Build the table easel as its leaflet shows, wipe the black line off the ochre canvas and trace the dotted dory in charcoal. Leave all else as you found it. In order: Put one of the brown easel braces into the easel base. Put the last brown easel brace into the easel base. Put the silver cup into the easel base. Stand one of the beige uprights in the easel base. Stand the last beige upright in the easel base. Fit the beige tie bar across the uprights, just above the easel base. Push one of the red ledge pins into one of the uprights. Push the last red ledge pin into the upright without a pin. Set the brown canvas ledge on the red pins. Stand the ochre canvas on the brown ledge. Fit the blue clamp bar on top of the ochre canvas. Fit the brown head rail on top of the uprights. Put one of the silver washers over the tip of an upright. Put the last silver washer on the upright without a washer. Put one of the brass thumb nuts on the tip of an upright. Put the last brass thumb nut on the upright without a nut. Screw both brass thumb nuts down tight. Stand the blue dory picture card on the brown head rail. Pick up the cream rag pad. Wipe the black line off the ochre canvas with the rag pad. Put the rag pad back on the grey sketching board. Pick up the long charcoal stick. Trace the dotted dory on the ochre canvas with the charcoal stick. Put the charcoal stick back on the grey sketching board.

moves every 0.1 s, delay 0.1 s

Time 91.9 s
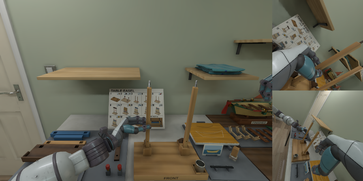C520 R628546351483598512419479556054t521521653i534595655m509596655e671550235 L512592379599499513513500401021t523462653i531420654m506420655e374614277 E500520

Lt499508500i499493500m500495500
Lt499504500i499497500
Li500501500
Li500502500
hold
Li500500501
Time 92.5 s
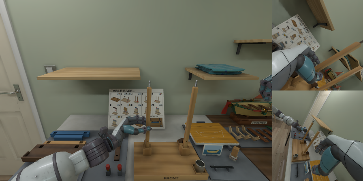C520 R628547351483598512419479556054t521521653i534595655m509596655e671550235 L512592379599499513513500401034t522469653i530415655m506415655e374614277 E500520

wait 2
L488500498500500501500
L475500497500500502500
L467501498500500505500e469470491
L467503499501500510500e467457496
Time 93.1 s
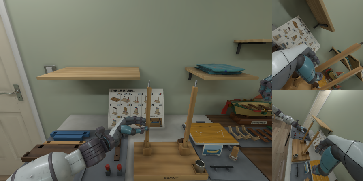C520 R628547351483598512420479556054t521521653i534595655m509596655e671550235 L506592378599501513513501401035t522469653i530414655m506415655e366608274 E500520

L471504502501499515500e468445502
L475505504501499519500
L477505505501499520500
L477505505501499521500
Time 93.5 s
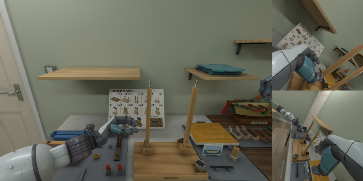C520 R628547351483598512419479556054t521521653i534595655m509596655e671550235 L495595379596522515514505401035t522469653i530414655m506415655e355586276 E500520

L477505504501499521500
L476504504501499521500
L475506505501499521500
L474505506501499521500
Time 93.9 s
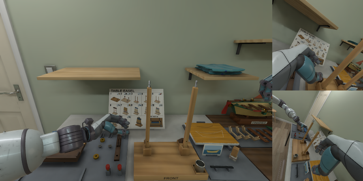C520 R628547351483598512419479556054t521521653i534595655m509596655e671550235 L485599381586548517514510401034t522469653i530414655m506415655e350566277 E500520

L471506507501499521500
L467506508501499520500e496466498
L463507509501499520500e496469496
L458507511501499520500e495471494
